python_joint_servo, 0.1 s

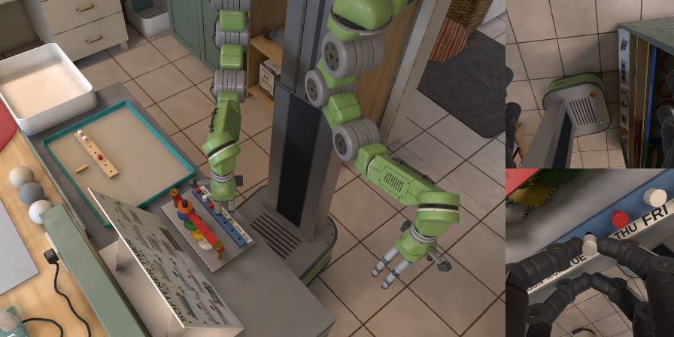R joints -41 -11 63 56 128 138 -62, 403 79 61, 0 0 -100, -64 -77 0, 8, tips 18 -12 146, 18 13 146, -18 6 146, -18 -4 146. L joints 65 -23 83 53 118 150 -144, 246 555 125, 0 0 -100, 96 -29 0, 126, tips 18 74 147, 18 -74 147, -18 -74 147, -18 74 147. Torso joints 789. Base. Camera 905 618 1135, -48 -42 -77, -68 73 2
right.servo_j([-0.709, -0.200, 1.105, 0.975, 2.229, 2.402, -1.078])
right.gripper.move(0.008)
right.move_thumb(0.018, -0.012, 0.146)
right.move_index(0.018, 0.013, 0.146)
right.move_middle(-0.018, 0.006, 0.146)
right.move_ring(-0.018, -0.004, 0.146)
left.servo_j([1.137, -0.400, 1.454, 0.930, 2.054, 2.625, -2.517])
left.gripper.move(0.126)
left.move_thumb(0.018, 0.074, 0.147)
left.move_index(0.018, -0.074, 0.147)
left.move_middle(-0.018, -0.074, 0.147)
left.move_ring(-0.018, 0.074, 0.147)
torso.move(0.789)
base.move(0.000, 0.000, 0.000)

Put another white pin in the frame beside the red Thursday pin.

right.servo_j([-0.707, -0.201, 1.099, 0.983, 2.238, 2.393, -1.072])
right.gripper.move(0.000)
right.move_thumb(0.018, -0.001, 0.141)
right.move_index(0.018, -0.004, 0.139)
right.move_middle(-0.018, -0.008, 0.138)
right.move_ring(-0.018, 0.010, 0.138)
left.servo_j([1.138, -0.399, 1.453, 0.929, 2.055, 2.625, -2.517])
